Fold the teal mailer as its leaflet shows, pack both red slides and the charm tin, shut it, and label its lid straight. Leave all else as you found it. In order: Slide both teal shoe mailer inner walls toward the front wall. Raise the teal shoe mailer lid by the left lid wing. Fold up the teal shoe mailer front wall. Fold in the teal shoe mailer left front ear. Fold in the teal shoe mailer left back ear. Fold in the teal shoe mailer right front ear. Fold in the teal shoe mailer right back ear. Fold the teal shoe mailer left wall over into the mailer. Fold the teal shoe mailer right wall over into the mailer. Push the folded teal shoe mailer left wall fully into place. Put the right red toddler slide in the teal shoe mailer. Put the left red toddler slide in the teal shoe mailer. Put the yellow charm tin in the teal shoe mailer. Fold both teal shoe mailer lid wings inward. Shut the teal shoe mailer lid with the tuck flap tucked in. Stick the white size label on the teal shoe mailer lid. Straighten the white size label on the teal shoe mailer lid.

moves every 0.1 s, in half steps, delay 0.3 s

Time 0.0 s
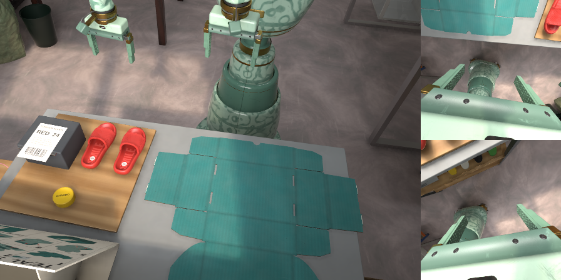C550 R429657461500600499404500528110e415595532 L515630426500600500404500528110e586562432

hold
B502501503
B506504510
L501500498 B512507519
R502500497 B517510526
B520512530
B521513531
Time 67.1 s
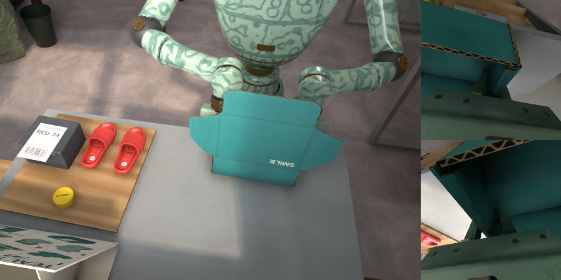C550 R509677390492590458598500481050e456630458 L563682385493591459598500482018e630642442

R447436523512558477500 L499502502497498500482
R445442522513562475500
R446444520513560475500 L498504499
R457456519512548479500 L497504483
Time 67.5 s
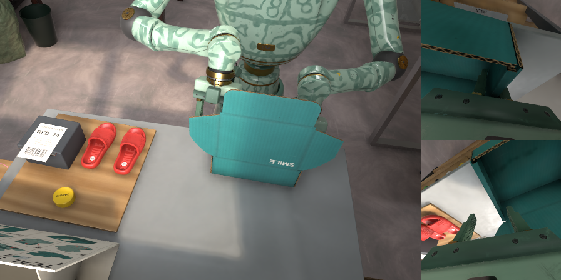C550 R502659396492593463589490455068e448622458 L563682385493590458598499482018e630642442

R469470512509534487500 L495504469
R484484506505518493500 L496504475
R494494501502506497500
hold
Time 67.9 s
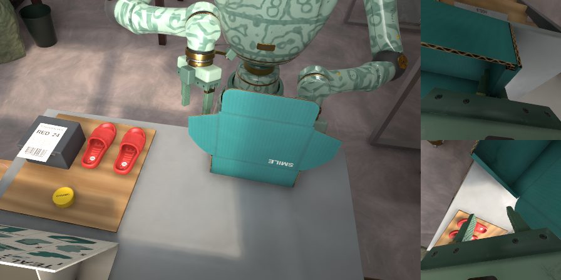C550 R492648400495596474562482423068e441613460 L563682382493590458598500482009e629641441

hold
hold
hold
R502502501
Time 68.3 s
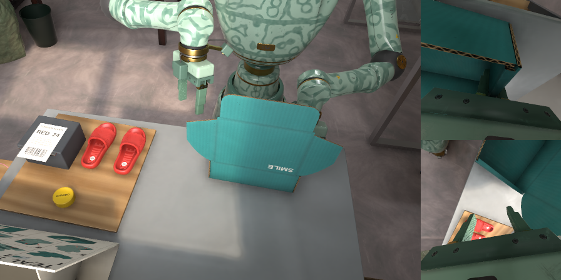C550 R491647400496597476557482420068e440613460 L562682380493590458598500483009e628640440

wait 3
B501500500
B505498501
B510495501
B514492500
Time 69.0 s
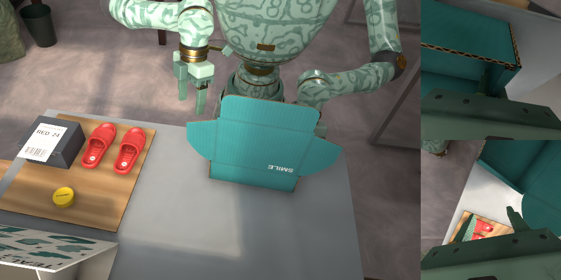C550 R491647401496597476558482420068e440613460 L562682380493590458598500483009e628640440

B518490500
B520489500
B522488500
B523488500
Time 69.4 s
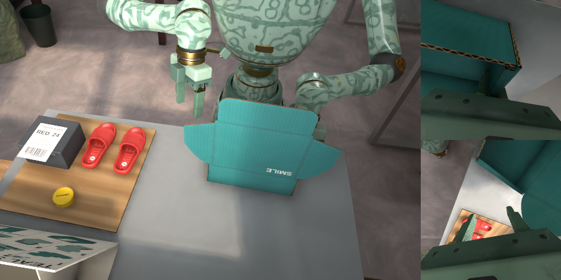C550 R488647396496597476558482420068e436613455 L559682376493590458598500482009e625640435

L500502497 B522488501
B520489501
B517491500
B514493500
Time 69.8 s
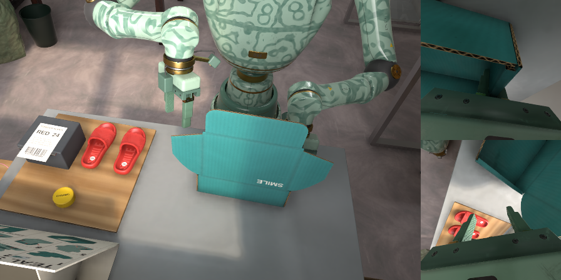C550 R481647387496597476558482420068e430613445 L553682367493590458598500483009e618640426

B509495500
B505497500
hold
hold
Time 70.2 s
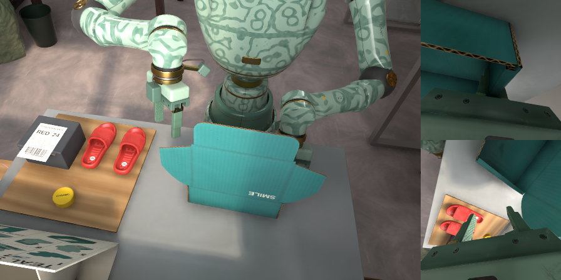C550 R477648380496597476558482420068e426613440 L548682360493590458598500483009e614640420

L500498500500500500500
R500498500
R500496500e496502495 Le502508497
Re494506491 L502496501e503518492
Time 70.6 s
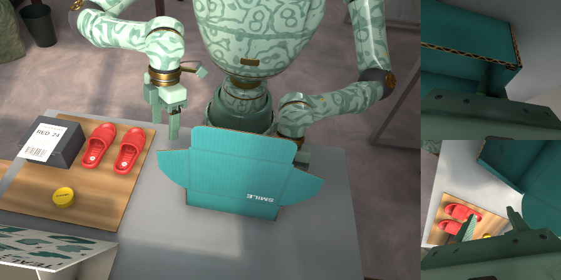C550 R476648380496597476558482420068e425613439 L548682359493590458599500483009e614640420

Re494508488 Le504524488
Re492510487 Le503528485
Re492510484 Le502530484
Re492510484 L500498500e500530483
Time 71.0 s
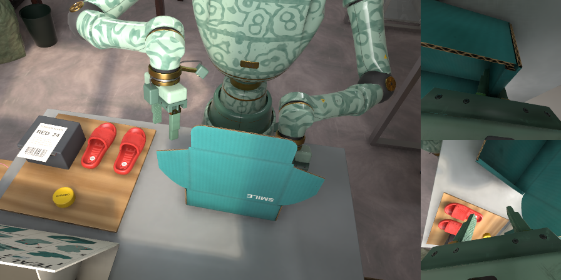C550 R476647380496597476558482420068e425614438 L548682360493590458598500483009e614644418

Re493508485 Le500528483
R500500500e494508488 L500500500e500524486
Re496506492 Le498520489
R500502503 L500502500
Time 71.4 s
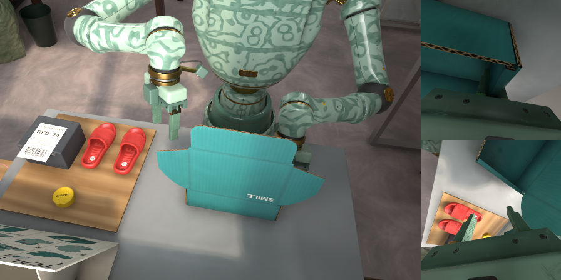C550 R476647380496597476558482420068e423616434 L548682360493590458598500483009e614650415

R500500503 L499500502
hold
hold
hold
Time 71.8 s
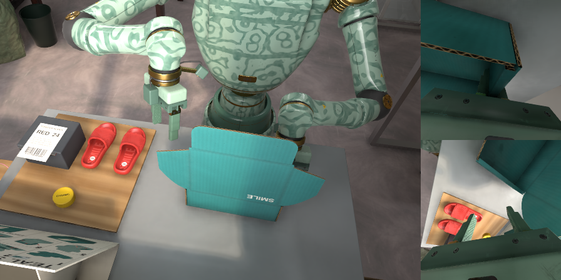C550 R476647380496597476558482420068e422617433 L548682359493590458599500483009e614653413

hold
R487500511505514493500 L502500501500500500527
R473500520508530489500 L500494503
R460502525512542484500 L502468511
R454504531514548480500 L504436518500498500508
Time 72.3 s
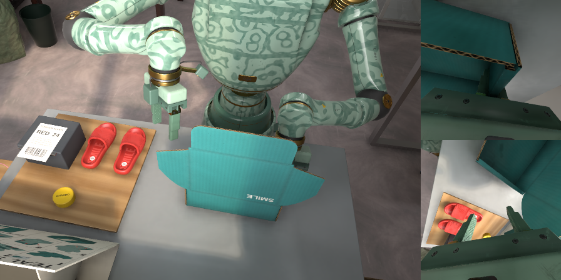C550 R476647380496597476557482419068e421616434 L548682359493590458599500483010e614653413

R451508534513552478500 L513416519505490506500
R451516534515554476500 L523410516515482513500
R451530534516552477500 L532424503525470523500
R452544532517550480500 L539440491531460529500
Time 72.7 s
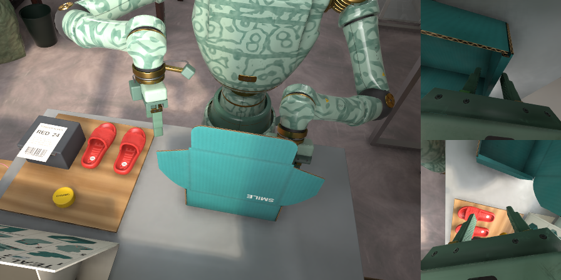C550 R467648386503599485525485404068e413614444 L549673362493591458599501484044e616648410

R455562529514544483500 L544446487536454533500
R461572524509534487500 L541446487536454533500
R476566517505518493500 L539450483536456533500
R489550509 L534454480535456530500
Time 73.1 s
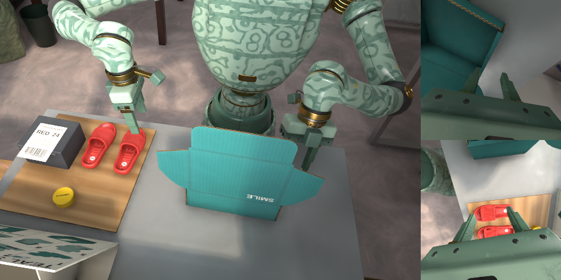C550 R456656393516598493484496401068e406617457 L556657362484595473597520511044e624637406

R498526503500500500500 L530460475537456527500e517472493
R499508502 L526466470540456526500
L520470465541456525500
L517472463541458525500
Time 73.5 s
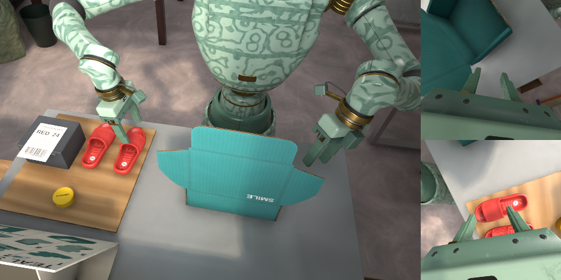C550 R451669396520598495472500404068e405620462 L564646358467594491580534550044e630629405

L514476463543458523500
L512478459544458521500
L510478455544458521500
L505480452539460521500
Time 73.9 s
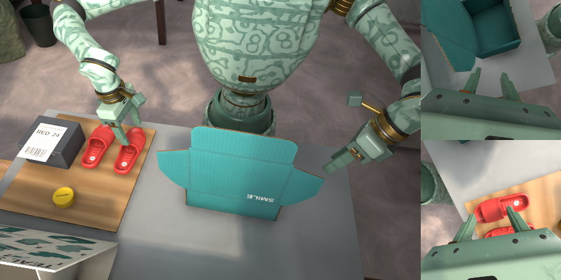C550 R451670396520598494472500404068e405620462 L568640350449586506552525582044e630623403

L494484454527472514500
L486492461514486508500
L487498476
L496500492500498500500
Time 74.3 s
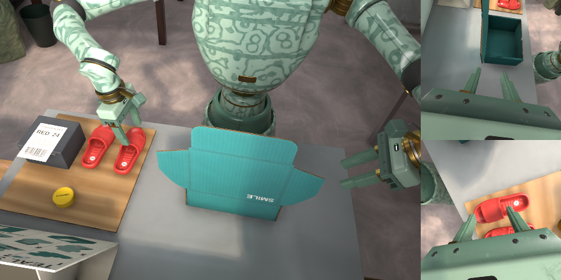C550 R451670396520598494472500404068e405620462 L570635340433573514522502598044e623617398

hold
L502498501498500499500
hold
hold
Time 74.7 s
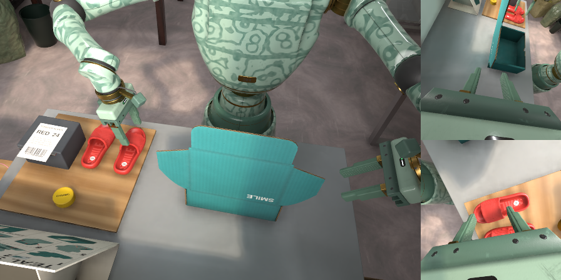C550 R451670396520598494472500404068e405620462 L568635336430570514518497598044e619615397

L499498504
R499498502 L498498506
hold
hold
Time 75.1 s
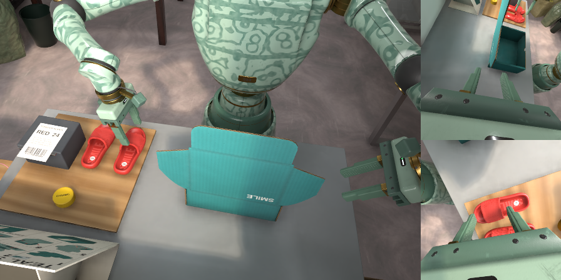C550 R451670396520598494472500404068e405620462 L568635336431571514518498598044e620615397

hold
R494516505500488500500
R487532508500480500500
R491544506500486500500
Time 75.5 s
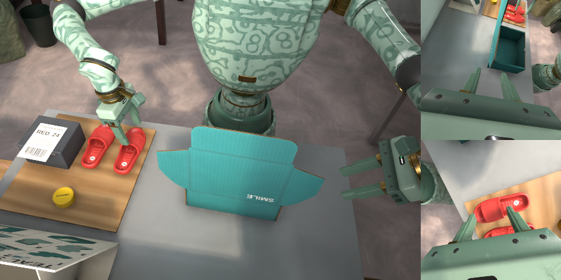C550 R451670396520598494472500404068e405620462 L568634336431571514518498598044e620615397

R498544503500494500476
R500528503
hold
hold
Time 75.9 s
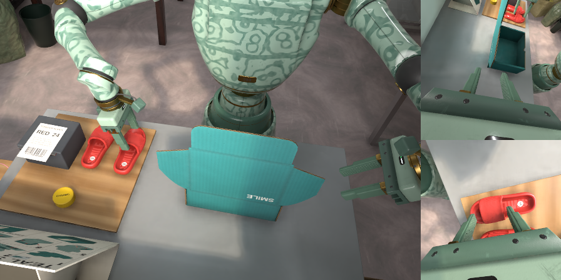C550 R449678396521598497483500402050e405624463 L568634336431571514518498598044e620615397

R499502502
R500480500
R503452500500502500500
R515428493500510500500
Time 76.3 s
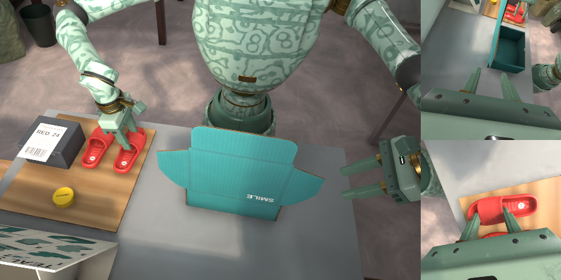C550 R449679397521598497483500402049e405624463 L568635336431571514518498598044e620615397

R529422486500520500500
R551432473500530500500
R571446462500540500500
R586466456500548500500
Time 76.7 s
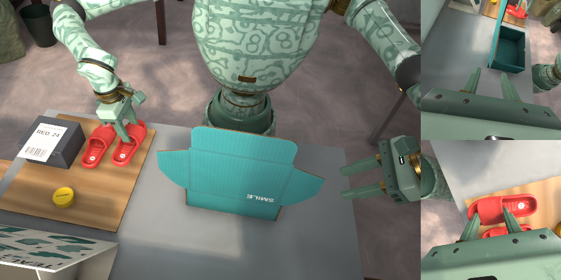C550 R453665395520598495475500403049e405619460 L568634336431571514518498598044e620615397

R591484452500550500500
R592494450498550499500
R594496451497550500500
R594496451499548502500
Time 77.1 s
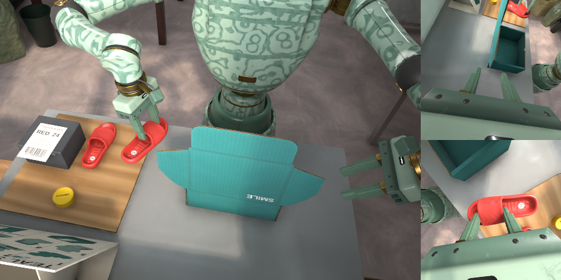C550 R470657386517598489444500417049e413617445 L568634336431571514518498598044e620615397

R592498450500548500500e576496429
R594500451498548499500
R594502451498546499500
R594502451498544499500
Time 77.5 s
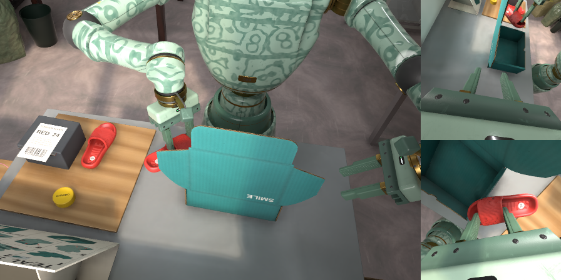C550 R491657374511598484418500443049e428615427 L568634336431571514518498598044e620615397

R593502453498542499500
R590502453497542500500
R587502454497542500500
R573502463498534499500
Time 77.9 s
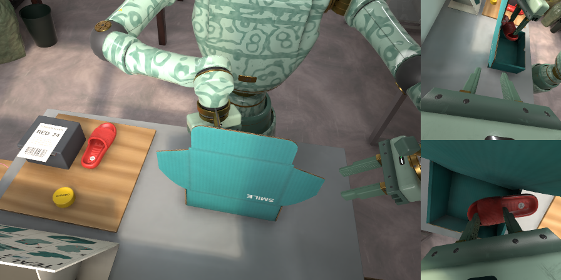C550 R512657364505598481403500474049e449612415 L568635336431571514518498598044e620615397

R553500474498524499500
R526500487498512499500
R507500497498504499500
hold
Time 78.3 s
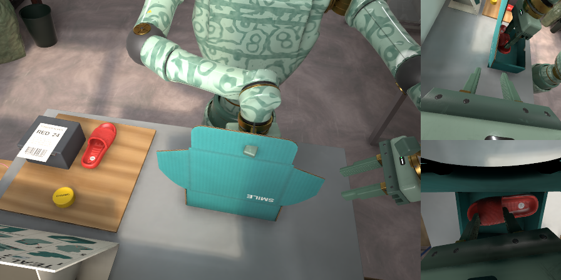C550 R528658356500598480400500499049e469609410 L568635336431571514518498598044e620615397

hold
R499528502
R499558504500498500500
R500570503
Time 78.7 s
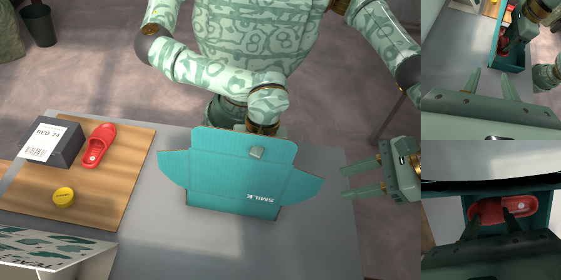C550 R529658355500598479400500501049e470609410 L568634336431571514518498598044e620615397

R500570503
R500560503
R499548502
R499534502
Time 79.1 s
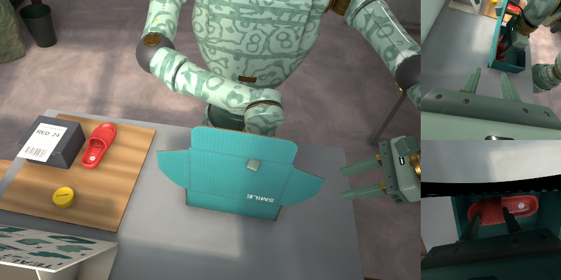C550 R529672356500598479400500500049e471618411 L568635336431571514518498598044e620615397

R500522503500500500514
R500510503
hold
hold
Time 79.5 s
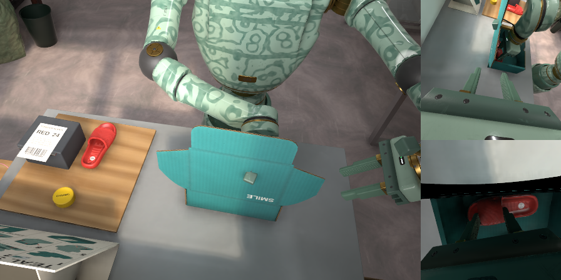C550 R529680356500598479400500500062e471622412 L568634336431571514518498598044e620615397

R500494500
R500468500
R500436500
R498418503
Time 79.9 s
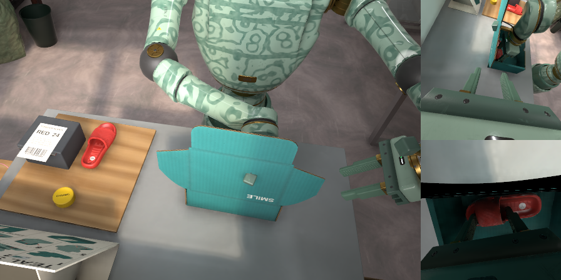C550 R529681356500598479400500500063e471622412 L568634336431571514518498598044e620615397

R491416509500496500504
R464438519500484500500
R435464532500472500500
R412484541501464498500
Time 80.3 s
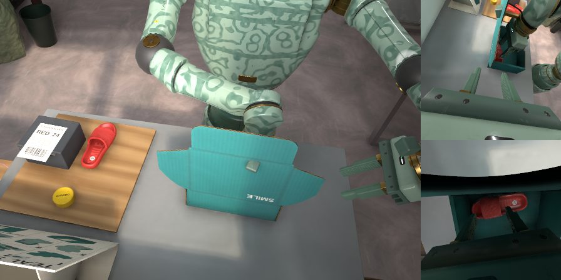C550 R528665356500598479400500499067e468614410 L568634336431571514518498598044e620615397

R400494544503458500500
R399500546502456501500
R397502547502456501500
R397500547502456501500
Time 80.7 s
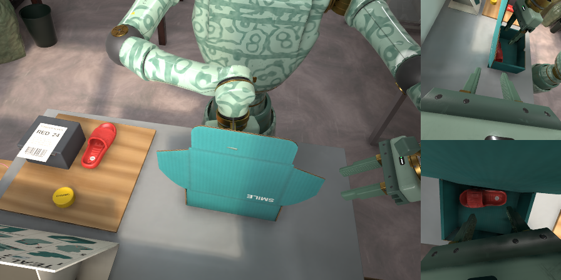C550 R510660364506598480404500473067e447614416 L567634336431571514518498598044e620615397

R397500547503456500500e414518569
R397500547501456498500
R397500547500456500500
R396496549502458501500
